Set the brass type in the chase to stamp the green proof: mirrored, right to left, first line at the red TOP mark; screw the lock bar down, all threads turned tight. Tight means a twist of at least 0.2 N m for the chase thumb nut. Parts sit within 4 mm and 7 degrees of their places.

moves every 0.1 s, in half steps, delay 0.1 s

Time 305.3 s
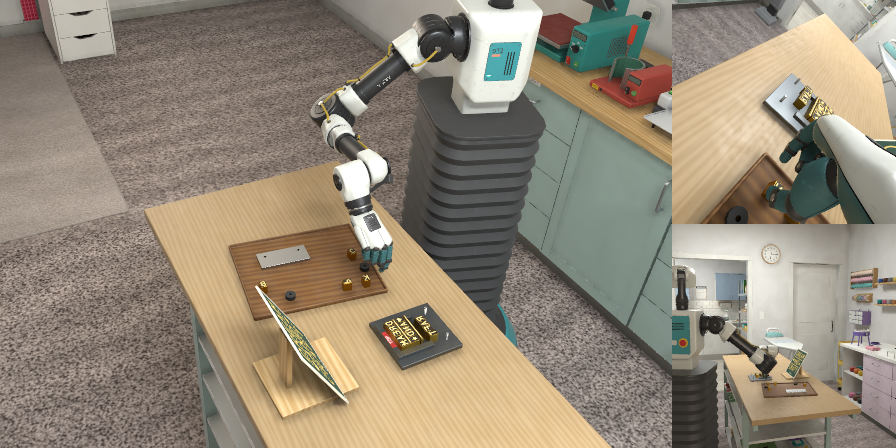C538 R534785582500600500555500416017t515525624i515570625m506544574r490540566l479539559e511739677

B470489462
R509498491500500500500 B480493475
B492497489
hold
hold
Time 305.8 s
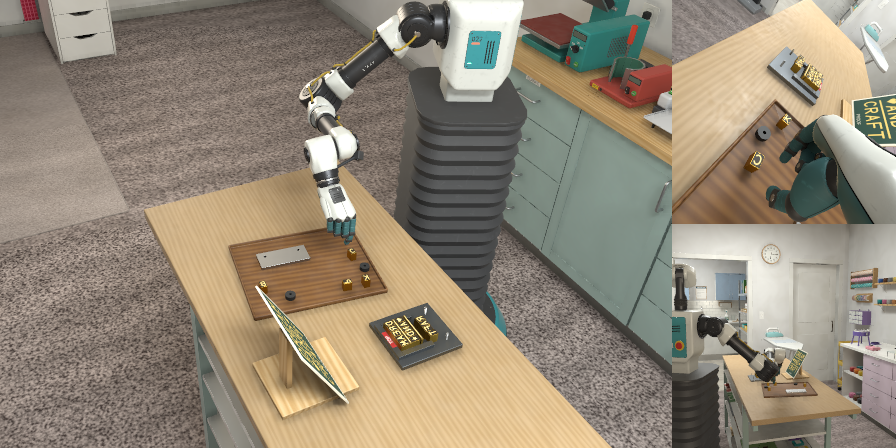C538 R517785602500600499546499411017t515525624i515570625m506544574r490540566l479539559e505741701

hold
hold
hold
hold
hold
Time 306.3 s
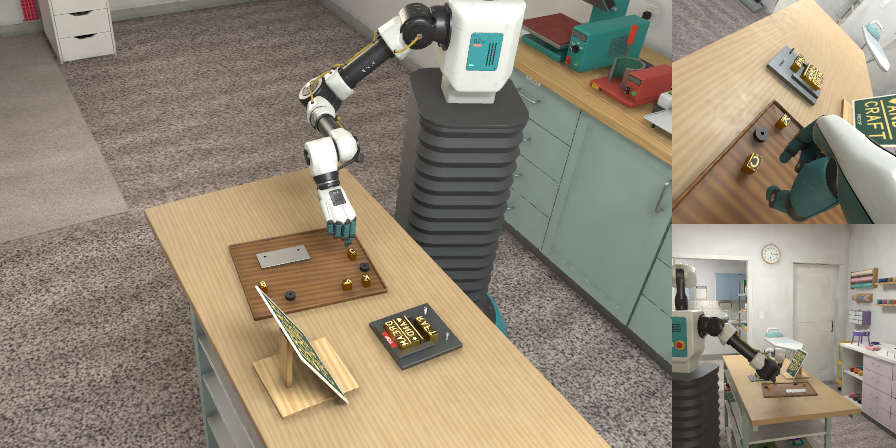C538 R517785601500600500546500411017t515525624i515570625m506544574r490540566l479539559e504739702

hold
hold
R510504499
R520512498
R530524498
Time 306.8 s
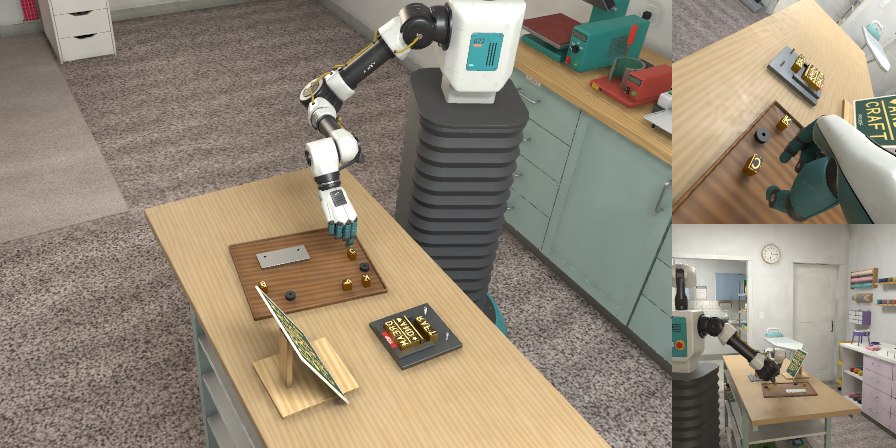C538 R518786601500600500546500411017t515525624i515570625m506544574r490540566l479539559e504740701

R536532497
R528534498
R516532499
R506524500
R502516500
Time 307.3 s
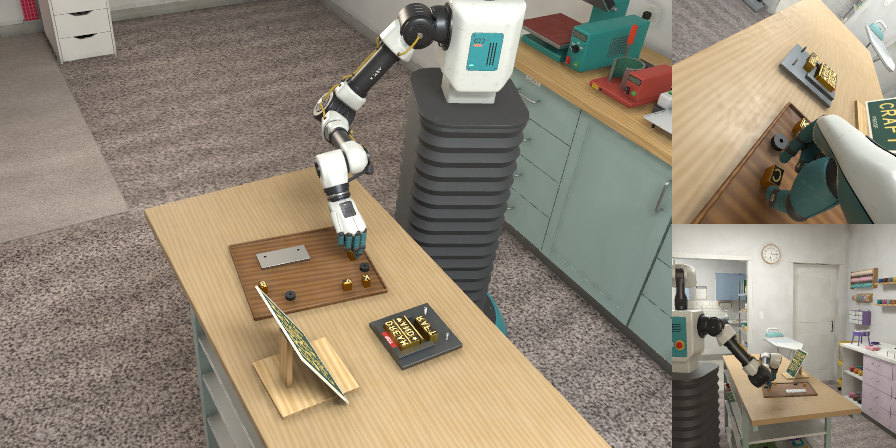C538 R524794601500600500546500411017t515525624i515570625m506544574r490540566l479539559e514750701

hold
hold
hold
Rt500505500i500496500
hold
Ri500496500
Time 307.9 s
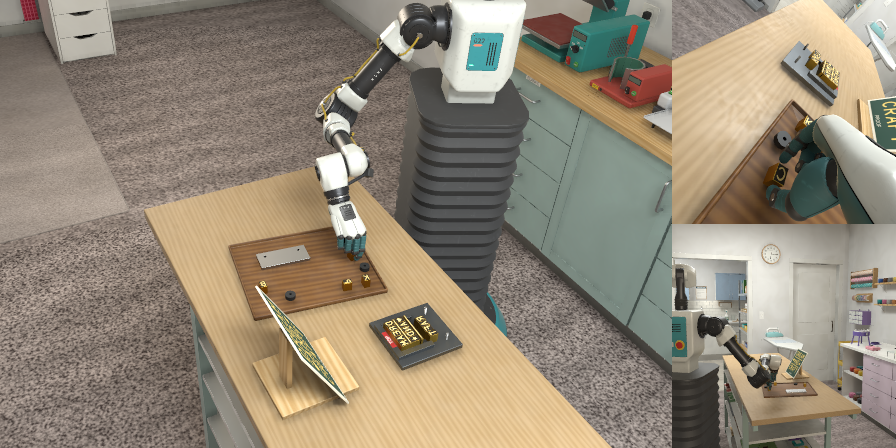C538 R524796600500600500546500411014t515527624i515568625m506544574r490540566l479539559e515751700

Rt500504500i500495500
Rt500504500
Rt500504500i500495500
Rt501504499i501495499
Rt502515495i503485495m500500497r500501498l500501498
Rt503525490i505476490r500500497l500500497
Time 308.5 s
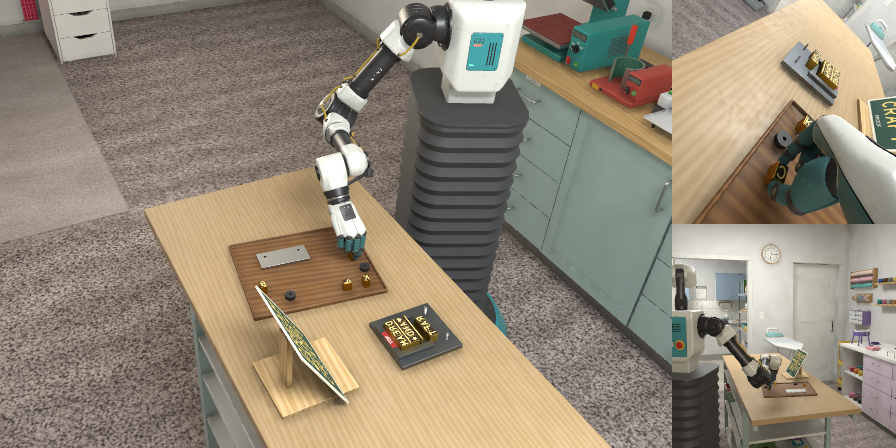C538 R524796600500600500546500411009t515530625i515564626m506544574r490540566l479539559e515751700

Rt503527489i505474489m500500497l501500497
Rt503528489i503473489m500500497r500500497l501500497
Rt504527489m500500497r500500497
Rm500500497l500500498
Rm500500497r500500497l500500498
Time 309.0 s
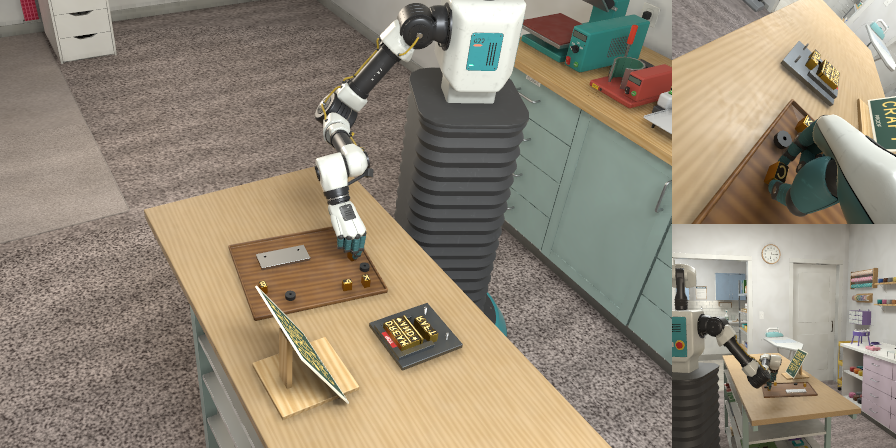C538 R524796600500600500546500411006t515532624i515563625m506544570r491540562l479539555e515751700

hold
R502496500i505473488m500500497r500500497l500501498
R502486500
R502470500m500500497r499501498
R502448500500502500500
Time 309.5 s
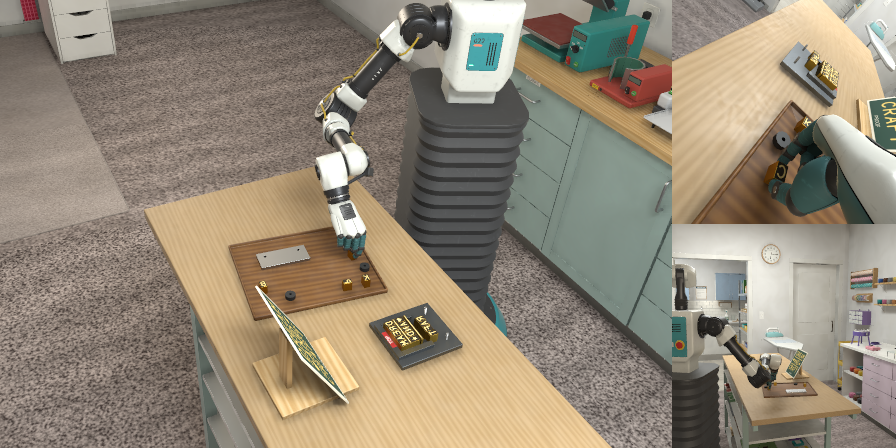C538 R524794600500600500546500411006t515532624i516563625m506544565r491540558l479540552e515751700

R502434498500506500500m500501498l500501499
R499440490500522500500
R497458482500540500500r500501499
R494478474500558500500
R492488469500568500500
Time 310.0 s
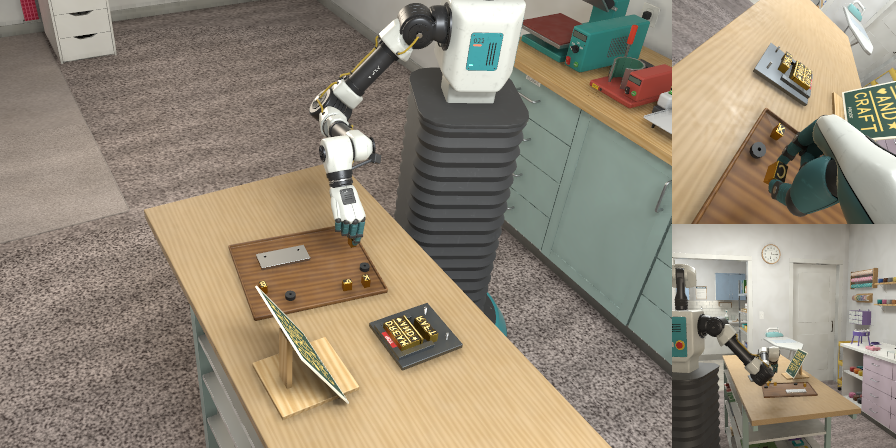C538 R523782598500600500528500404007t515532624i517563625m506545563r490541557l478541551e511747700

R491496467500574500500r500502499l500501499
R491498467500576502500
R491498467502574502500
R489498467502576502500
R489498467500576502500
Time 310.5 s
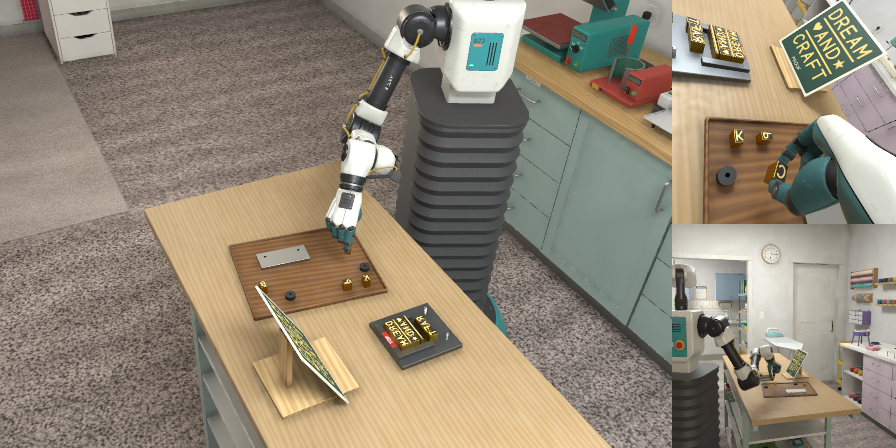C538 R520782589501600500463500407007t515532624i517563625m506545563r490543556l478542550e533760689

R491498467500574502500
R491496467500574502500
R491496467502574502500
R492498469502574502500
R492496471500568502500
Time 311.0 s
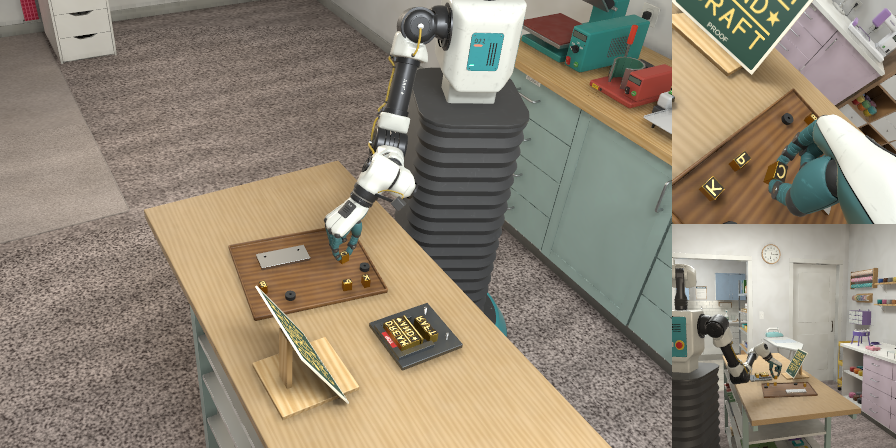C538 R517782581500600500414500450007t515532624i517563625m506545563r490543556l478542550e551759671

R494496478500552502500t505527489
R497496486500534502500
R502496496500516500500
R502496502500506500500
hold
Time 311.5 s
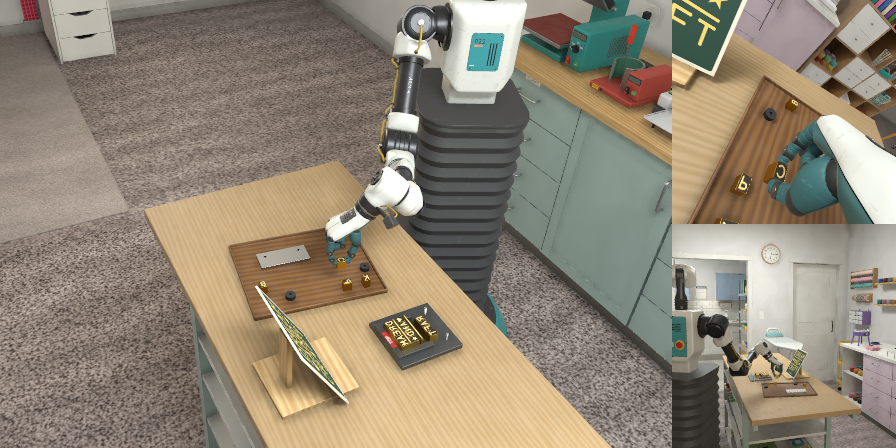C538 R515782576500600500402500482007t516532624i517563625m506545563r490543556l478542550e557752658

hold
R502496500
hold
B501501504
B506503518
B513505536
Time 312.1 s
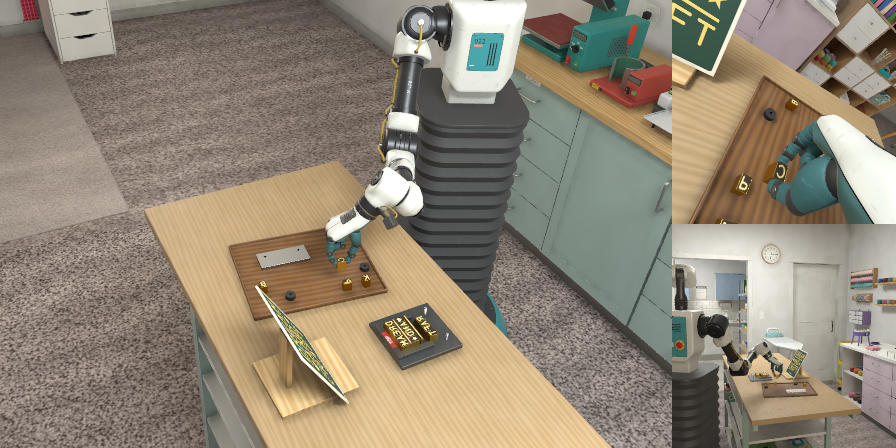C538 R516782576500600500402500482007t516532624i517563625m506545563r490543556l478542550e557752657

B518508551
B521510560
B522510562
B520509555
R498494506 B515507543
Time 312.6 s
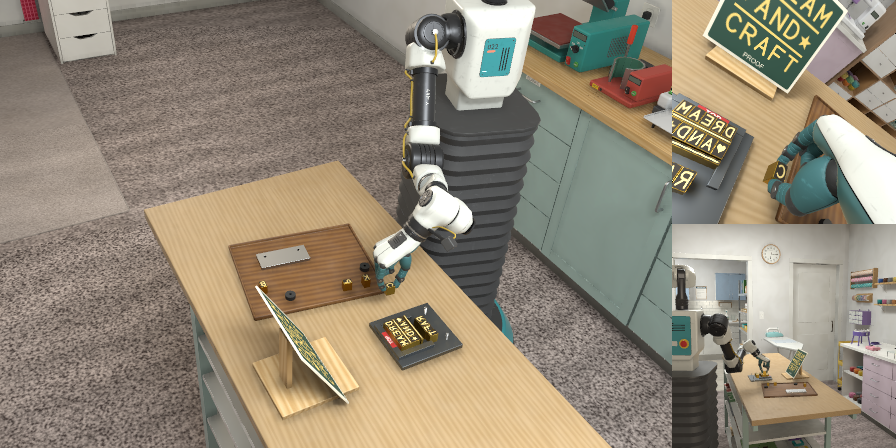C538 R548782551500600500407500464007t516532624i517563625m506545563r490543556l478542550e573752639

B509504526
hold
hold
hold
hold
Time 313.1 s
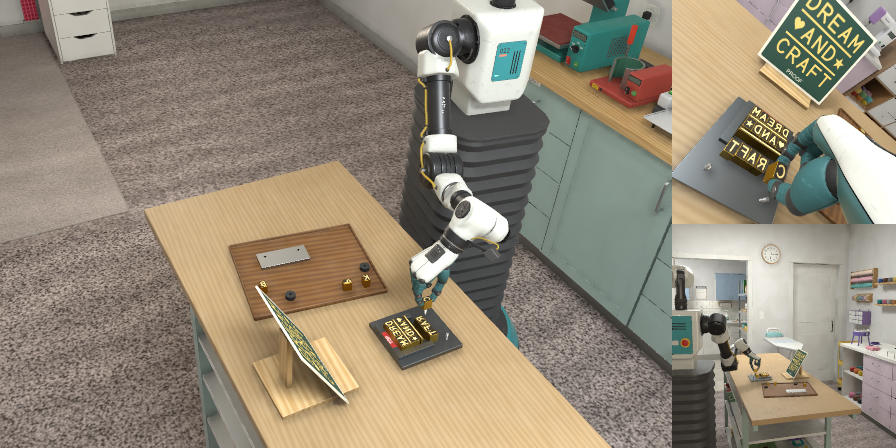C538 R563782543500600500410500456007t516532624i517563625m506545563r490543556l478542550e581752632

hold
hold
hold
hold
hold
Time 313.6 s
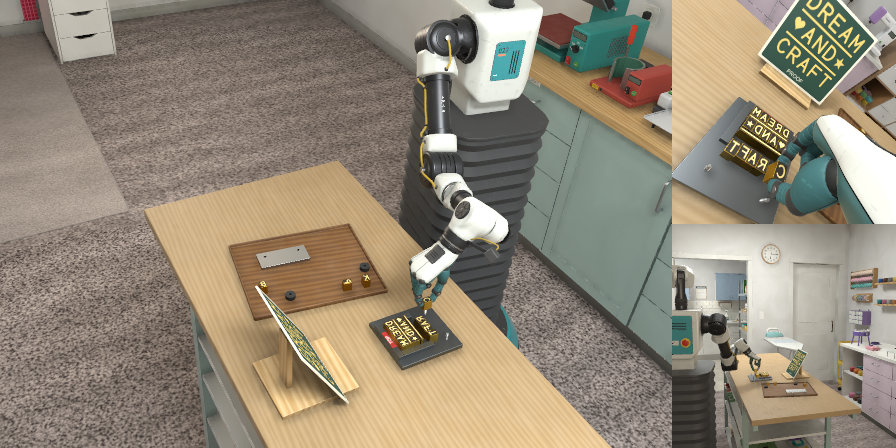C538 R563782542500600500410500456007t516532624i517563625m506545563r490543556l478542550e581752632

R494506506498500502500
R489518511498502502500
R489530511498502502500
R492532507
R498534504
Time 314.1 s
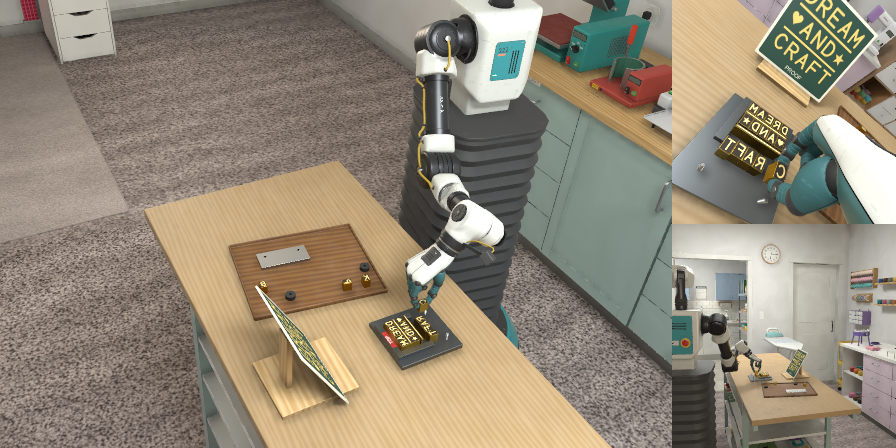C538 R561786543499600499410498457007t516532624i517563625m506545563r490543556l478542550e580753634

R502530502
R504520500
R504508496
R502498496
R498496498
